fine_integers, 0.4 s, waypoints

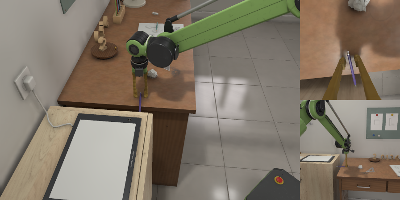R 831 410 19, 0 0 -100, -64 -77 0, 26. Camera 192 881 755, 55 -45 -70, -64 -77 0
83102,40951,1872,29514,-10706,18,2621

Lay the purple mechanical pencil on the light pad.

77828,45312,2162,29511,-10699,33,2621
